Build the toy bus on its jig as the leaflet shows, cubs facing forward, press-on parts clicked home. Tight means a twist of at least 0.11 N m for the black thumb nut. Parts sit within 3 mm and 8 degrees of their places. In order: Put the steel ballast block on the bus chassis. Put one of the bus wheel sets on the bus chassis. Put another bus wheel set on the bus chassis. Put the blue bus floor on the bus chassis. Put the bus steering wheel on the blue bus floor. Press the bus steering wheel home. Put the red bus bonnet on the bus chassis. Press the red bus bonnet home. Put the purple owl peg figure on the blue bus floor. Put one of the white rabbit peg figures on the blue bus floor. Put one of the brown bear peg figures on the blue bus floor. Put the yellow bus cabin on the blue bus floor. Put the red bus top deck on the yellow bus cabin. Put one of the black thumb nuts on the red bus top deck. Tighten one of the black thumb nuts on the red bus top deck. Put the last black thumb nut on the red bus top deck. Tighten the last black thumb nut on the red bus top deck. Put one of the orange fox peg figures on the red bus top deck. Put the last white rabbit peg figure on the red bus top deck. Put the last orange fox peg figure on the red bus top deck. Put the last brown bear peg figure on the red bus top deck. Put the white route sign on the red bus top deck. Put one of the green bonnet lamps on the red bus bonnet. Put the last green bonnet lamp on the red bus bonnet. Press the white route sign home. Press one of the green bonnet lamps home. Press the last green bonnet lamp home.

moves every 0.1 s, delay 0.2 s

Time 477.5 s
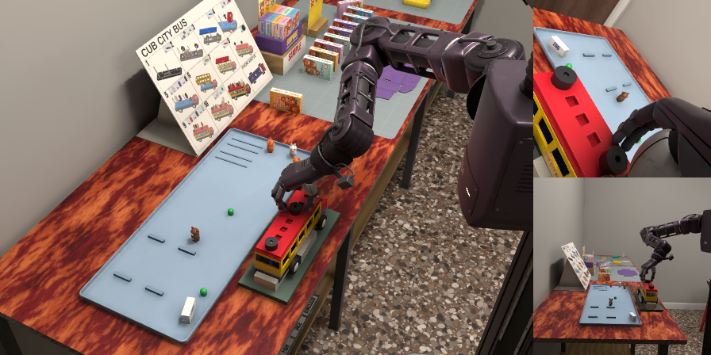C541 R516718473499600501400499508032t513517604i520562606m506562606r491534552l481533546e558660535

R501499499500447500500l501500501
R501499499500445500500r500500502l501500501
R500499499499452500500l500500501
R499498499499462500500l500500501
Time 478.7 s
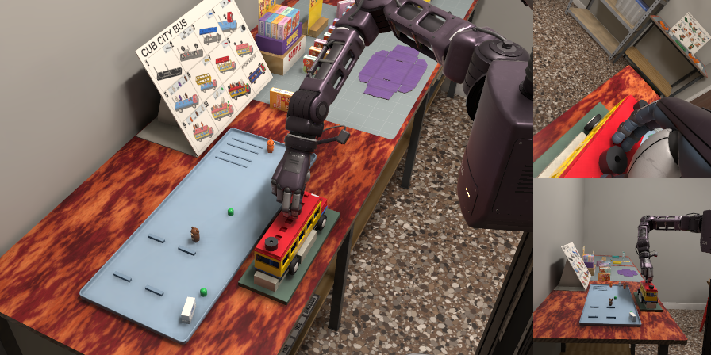C541 R516718473500600501469501405032t513517604i520562606m506562606r491534556l482533549e559641539

R501499498500444500500
R500499498500444500500e466504472
R501499499500444500500e464497468
R501500499501443500500e461488462
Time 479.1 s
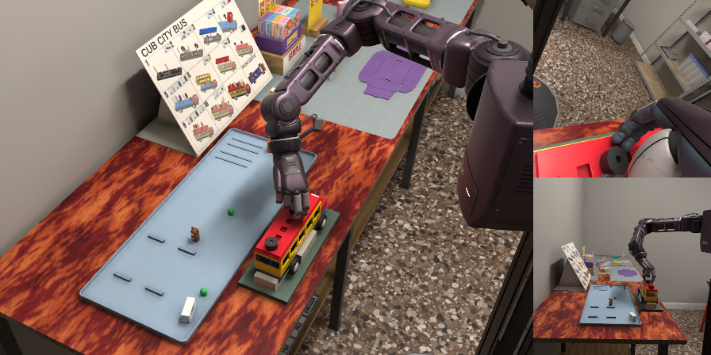C541 R516718473500600500531501405032t513517604i520562606m506562606r491534556l482533549e551647533

R501500499501444500500e463479459
R500499500501444500500
R500499501501444500500
R501500501501444500500e475473455
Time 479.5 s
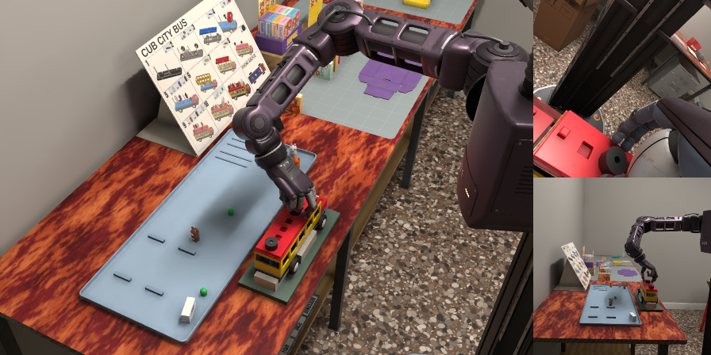C541 R516718473500600500592500461032t513517604i520562606m506562606r491534556l482533549e534641516

R500499500501444500500e478468453
R500499499500448500500e486476464
R501500499500465500500
R501499500500485500500
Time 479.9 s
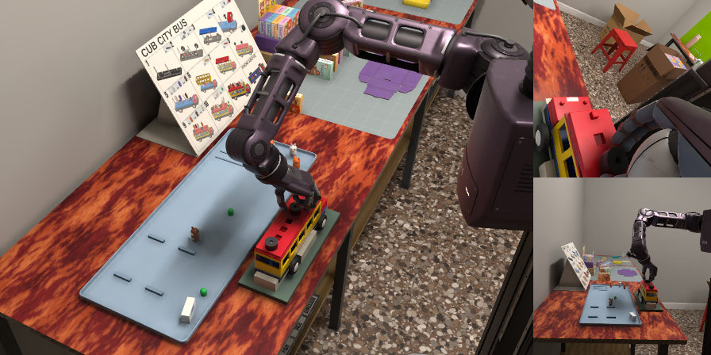C541 R516718473500600500593500536032t513517604i520562606m506562606r491534556l482533549e526632499

R501500500
hold
hold
Rt500505500i500494500m499494500
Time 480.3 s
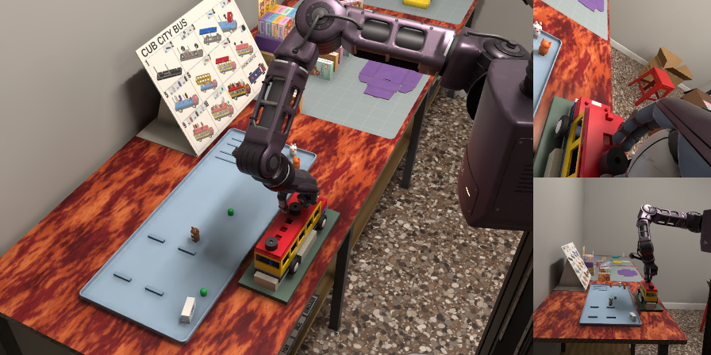C541 R516718474500600500583500556032t513517604i520562606m506562606r491534556l482533549e526631498

hold
Rt500505500i500494500m500494500
Rt500504500i500494500m500494500
Rt500499500i500494500m500496500
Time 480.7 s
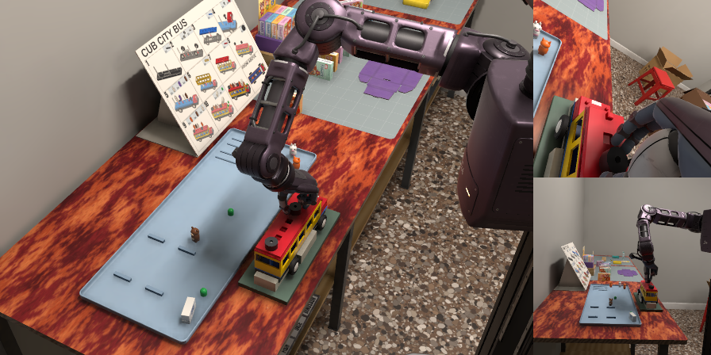C541 R516718473500600500583500555023t513521605i520557606m505557606r491534556l482533549e526631498

Rt500501500i500497500m500498499
Rt500506499i499498499m500497498r500500499
Rt501512497i499496498m500495498r500500497l501500498
Rt501515496i499495498m500494498
Rt501513496i499494498
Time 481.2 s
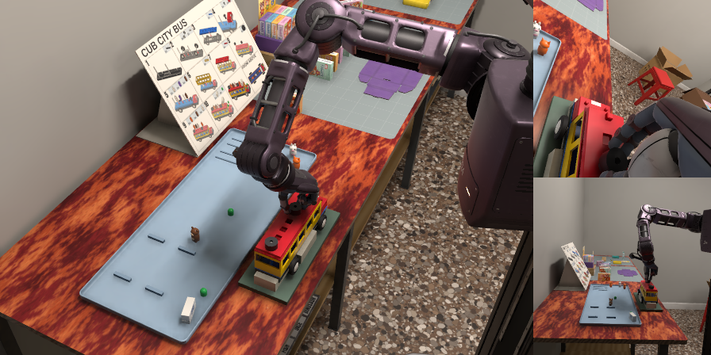C541 R516718473500600500583500555020t513521605i520553606m505555606r491534555l482533549e526631498

R501500499500509500500m500493497r500500498l500500498
R501500499500524500500r500500498e503503509
R501500498500537500500t501512497r500500498l500500498
R501500498500542500500
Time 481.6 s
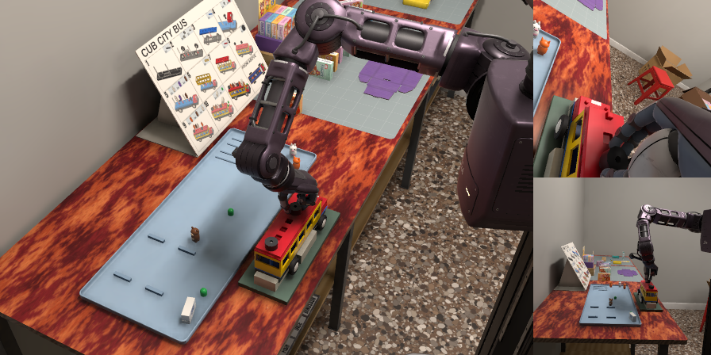C541 R516718473500600500587500549019t513522604i520553605m505554605r491534552l482533547e526632499

R501500498500544500500r500500498l501501498e510505523
R501500498500543500500
R501500498500543501500
R501500498500542501500r500501498l500501499e520511534
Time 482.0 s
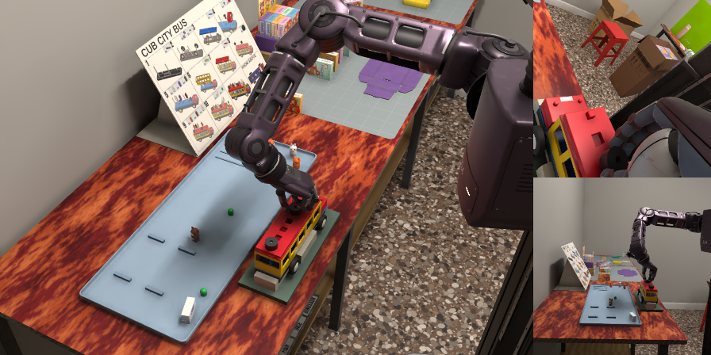C541 R516718473500600500600500501019t513522604i520553605m506554605r492534550l482533545e529633505

R501501499500543500500e525520539
R501501499500543500500t500508498i499496499m500496499
R501500499500543500500t500510498i499495499r500501499l500500499
R501501498500543501500t501509498
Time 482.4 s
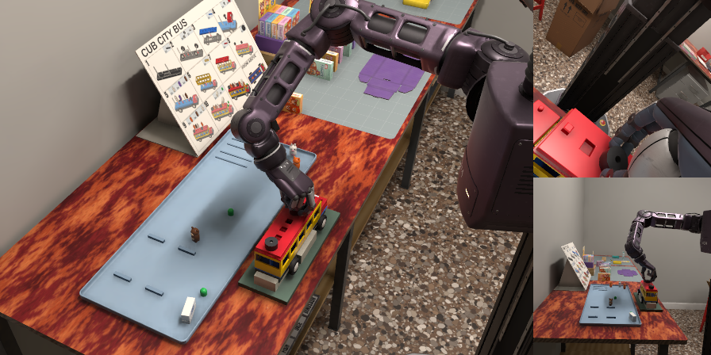C541 R516718473500600500580500440019t513522604i520553605m506554605r492535548l482535543e538639521

R500500499500543501500t501511497m499495498
R500500499500542500500t501512497m499494498r500501499
R500501499500542500500t501513497i499494498
R500501499500543500500t501511497i499495498
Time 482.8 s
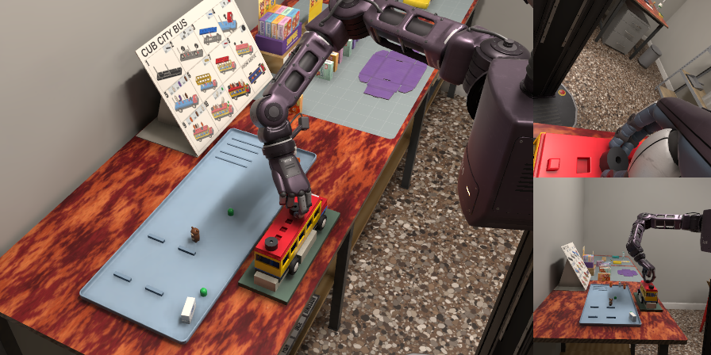C541 R516718473500600501540501408019t513522604i520553606m505554605r492535547l482535543e546639529

R500500499500539501500t501510498m500495499
R500500499500530501500t501511497m500495498e521512516
R500500499499521500500t501512497i499494498m500494498
R500500500499517500500i500496499
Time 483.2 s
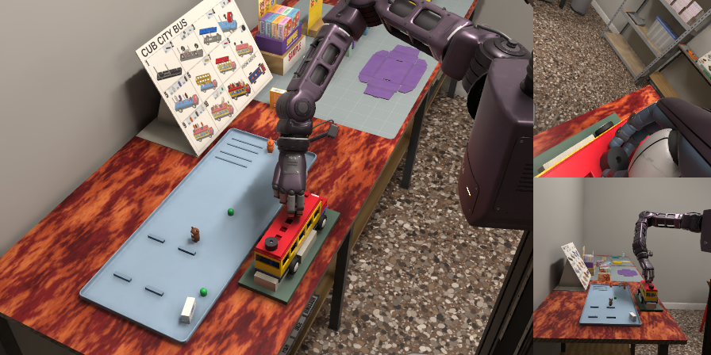C541 R516718473500600501480501402019t512522604i520553605m505554606r492536547l482535542e554635536

R500500498500513500500t502513497i499495499
R500500498501511500500
R500500499501512500500
R501501500500514500500
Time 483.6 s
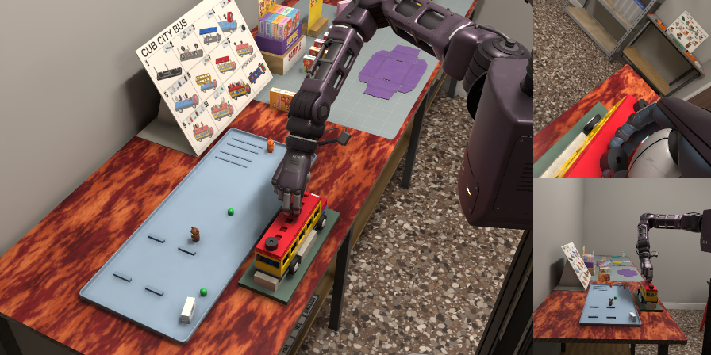C541 R516718473500600500459500409019t512522604i520553605m505554605r492536547l482535542e557637538

R501501499500518500500
R501501499500522500500e522534510
R501501499500529500500
R501501500500536500500
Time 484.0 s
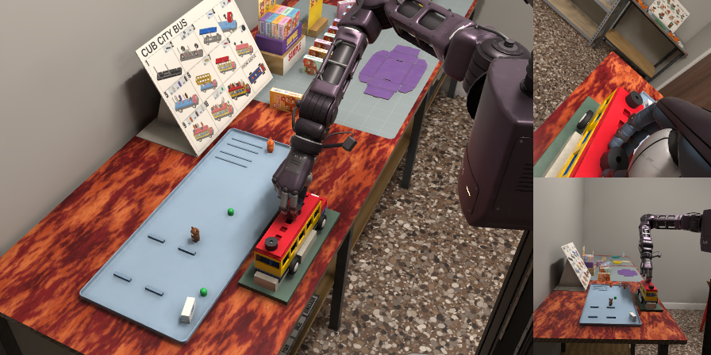C541 R516718473500600500441500419019t512522604i520553605m505554606r492536547l482535542e562644540

R500500499500541500500
R499500499500544500500e495523493
R500500499500544500500e485518488
R500501500500544500500
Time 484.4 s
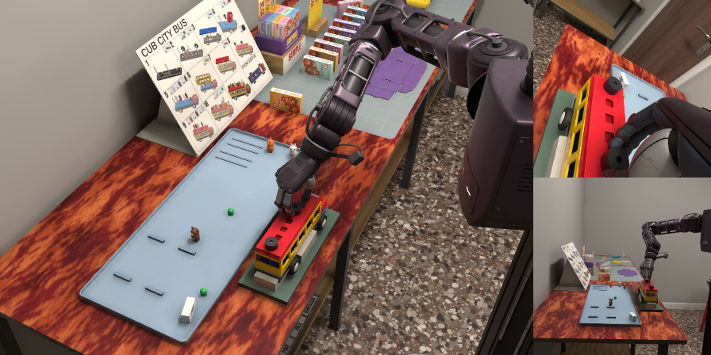C541 R516718473500600500410500456019t512523604i520553605m505555606r492536547l482535542e565655540

R500500499501535500500e480514485
R500500499501519500500
hold
hold
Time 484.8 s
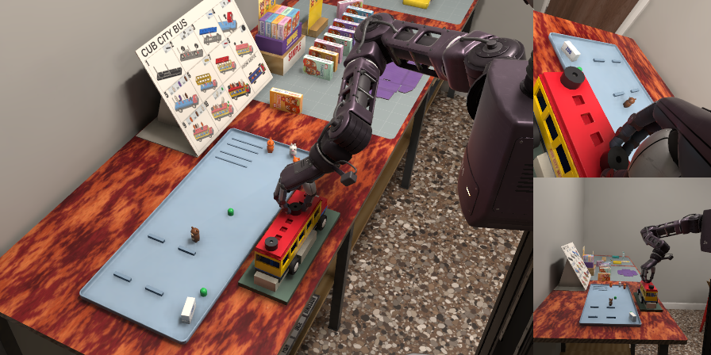C541 R516718473500600500400500503019t513523604i520554606m505555606r492536547l482535542e559659536

R501500499500500500500
Rt501510498
Rt501508498i500495498m500495498
Rt501506499i500496499m500496499
Rt500502500i500499500m500499500
Rt500499500i499501500m500501500
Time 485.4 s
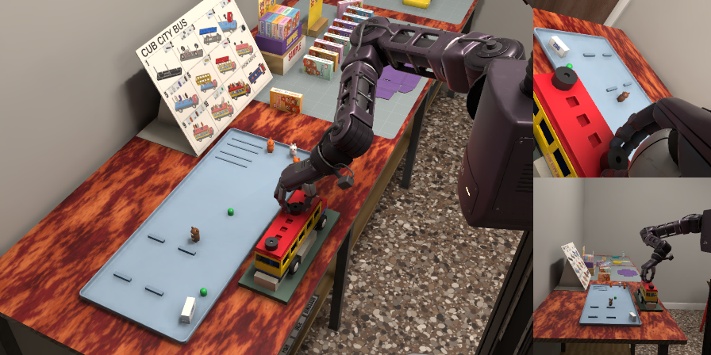C541 R516718473500600500400500509020t513522605i520554606m505555606r492536547l482535542e558660535

Rt500497500i499503500m500503500
Rt500495500i499505500m500505500
Rt500495500i500508500m500507500r500499504l500500502
Rt500498500i500505500m500504500r500499503l500499503
R500500499m500501499r500498506l500498505
R500500499500497500500r500500503l500499502
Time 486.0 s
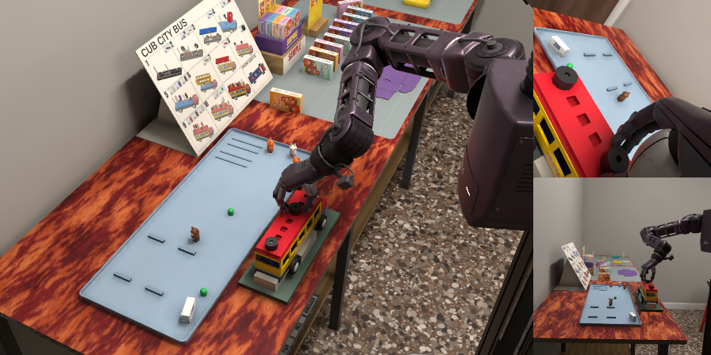C541 R516718473500600500400500509031t512517605i519561606m505561606r492535549l482535544e558660535

R500499499500479500500r500501503l500500501
R501499499500459500500r500500502l500500501
R501498500500446500500e521471518
R501499500500445500500
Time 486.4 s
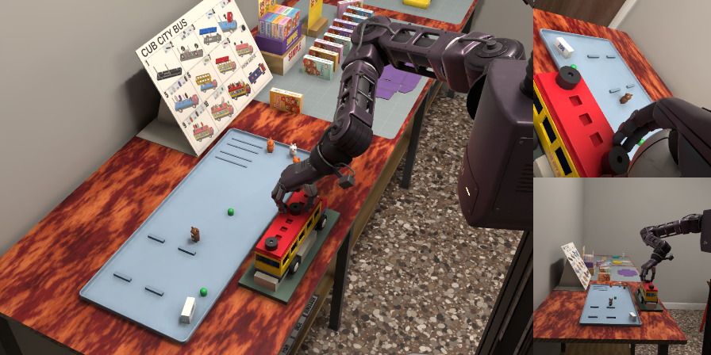C541 R516718473500600500400500492032t513517605i519562606m505561605r492535553l482533547e562657538

R500498499500452500500r500499501l501500501
R500499498499462500500l501500502
R500499498499470500500
R499499500500474500500r500500501e490485496
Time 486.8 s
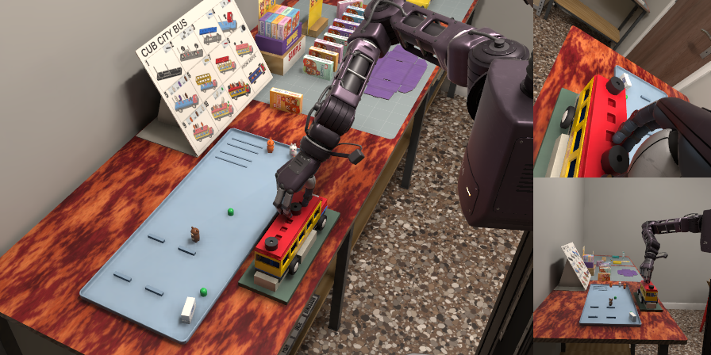C541 R516718473500600501428501430032t513517605i519562606m505561605r492534555l482533548e564646541

R500499500500476500500l500500501
R500500499500476500500
R501500499500473500500
R501500499501468500500
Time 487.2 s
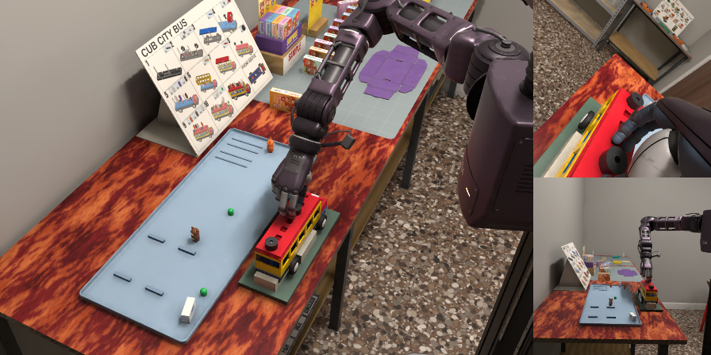C541 R516718473500600500457500410032t513517605i519562606m505561605r492534556l482533550e560642539

R501500499500458500500
R501500498500449500500
R501499498499445500500e470510477
R501499498500444500500
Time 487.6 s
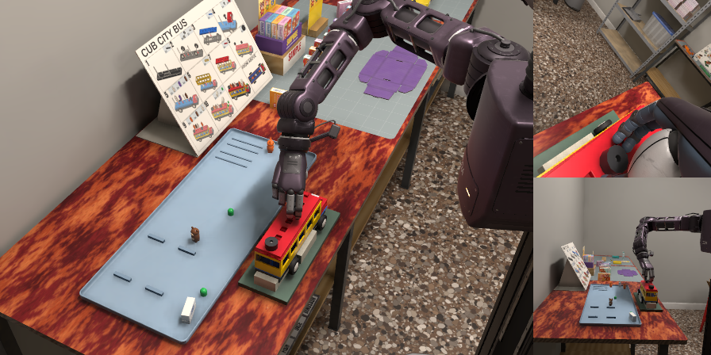C541 R516718473500600501503501400032t513517605i519562606m505561605r492534556l482533550e554646535

R501499499500443500500e464498468
R501500499500443500500e464490464
R500500499500443500500e462478458
R500500500501444500500e464471454
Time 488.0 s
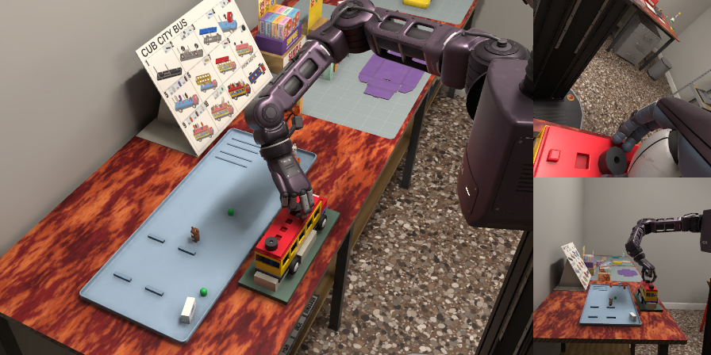C541 R516718473500600500564500423032t513517605i519562606m505561605r492534556l482533550e544647527

R501500501502444500500
R501498500501444500500
R501501500500444500500e481477458
R500499500500447500500
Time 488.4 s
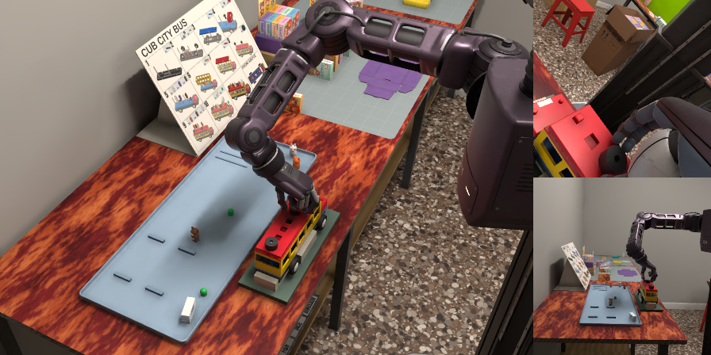C541 R516718473500600500600500499032t513517605i519562606m505561605r492534556l482533550e529637507

R500498499501466500500e493486478
R501499499500485500500
hold
hold
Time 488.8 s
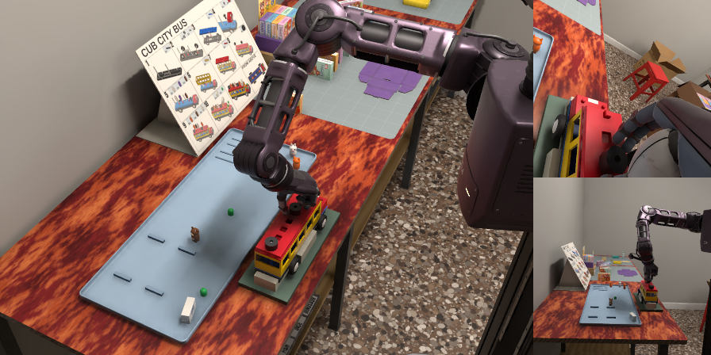C541 R516718473500600500584500555032t513517605i519562606m505561605r492534556l482533550e526631497

hold
Rt500506500i501494500m500495500
hold
Rt500505500i500494500m500495500
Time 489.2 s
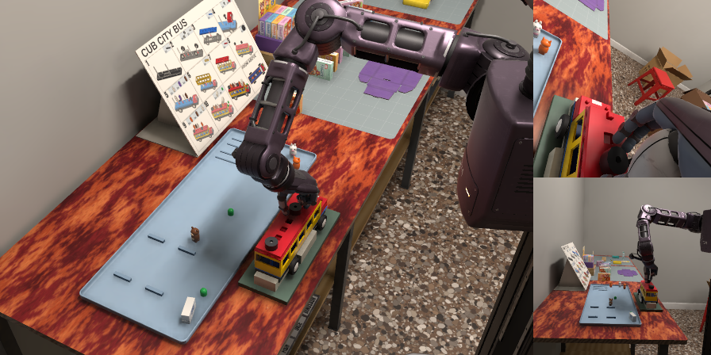C541 R516718473500600500583500555029t513518605i520561606m505560605r492534556l482533550e526631498

Rt500500499i500494500m500495500
Ri500494500m500495500
Rt500503499i500498499m500500499
Rt501509499i499498499m500499499r500500499l500500499
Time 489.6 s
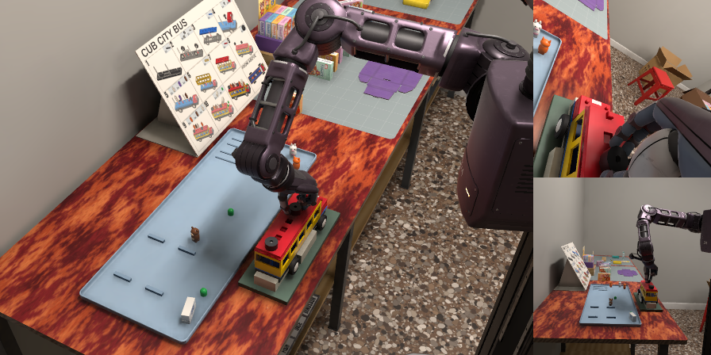C541 R516718473500600500583500555022t513521604i520555606m505555606r492534556l482533550e526631498

Rt501514497i499496498m500497498r500500497l500500498
R501499499500509501500t501512498
R502500499500524501500t500508499l501500498
R502500499500537501500r500500498l501500498e505505515
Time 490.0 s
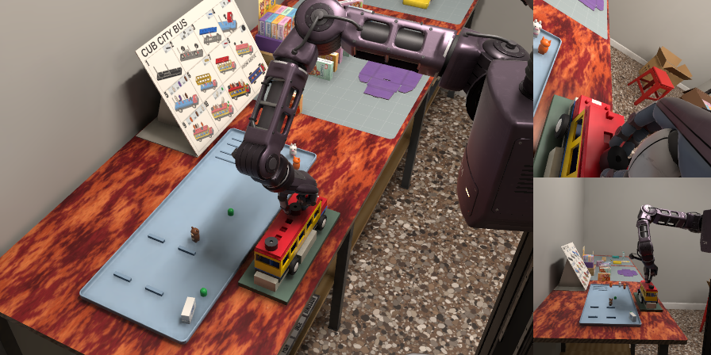C541 R516718473500600500585500553019t513523604i520554605m505555605r492534553l482533548e526631498

R502500499500542500500t501508498r500500498
R502500499500543500500i499496499m500497499r500500498l500500498
R502500499500543500500e511505524
R501500499500543500500t502510497m500496499r500500498l500500498e515506528
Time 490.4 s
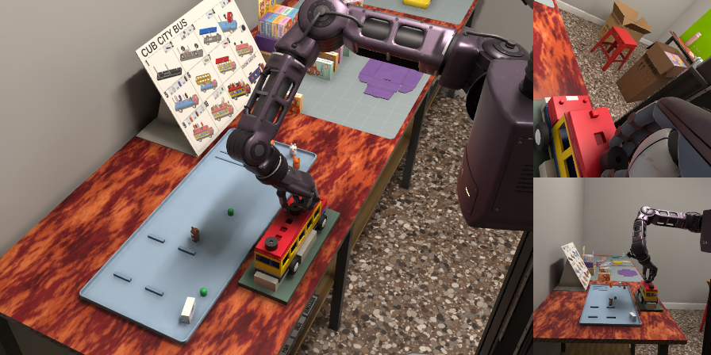C541 R516718473499600500600501509019t512522605i520554605m505555605r492534552l483533547e528632503

R501500498500543500500t503512497i499495499r500500498e519513533
R501500498499543500500t503512497m500495499r500500498l500501498e525520539
R502501499499543500500r499501498
R501501499500543500500i499494498
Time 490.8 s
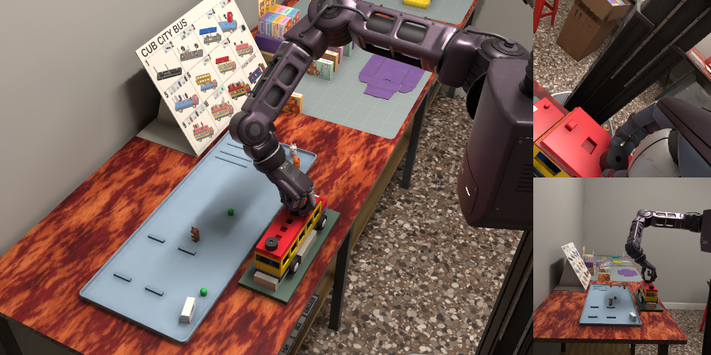C541 R516718473500600500584501446019t513522604i520554605m505555605r492534549l482533544e536637518

R501500499500542500500t502512497l500501499
R501500499500543500500
R501500499500543501500
R501500499500543501500r500501499
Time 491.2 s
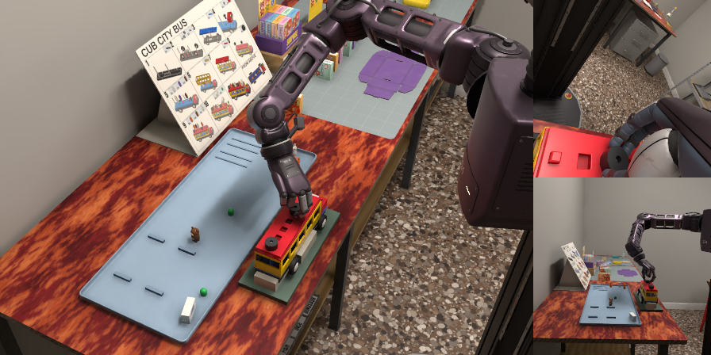C541 R516719473500600500547500412019t512522604i520553605m505555605r491534548l482535543e543639527

R501500499500543500500e528507522
R501500499500538500500
R501500499500530500500
R501500499500521500500
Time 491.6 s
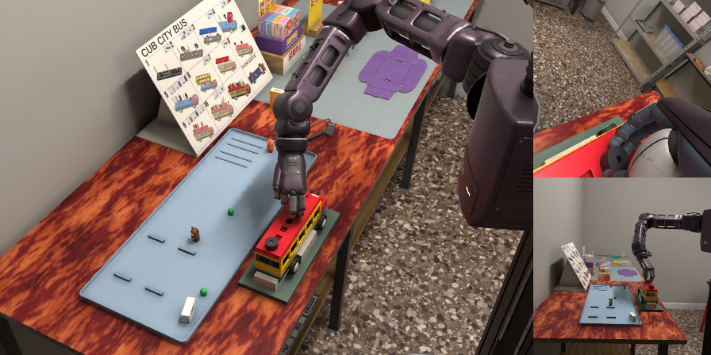C541 R516719473500600501490501400019t512523604i520553605m505555605r491535547l482535543e553638535

R500500498500516500500
R500500498500513500500
R501500498500511500500
R501500499500512500500
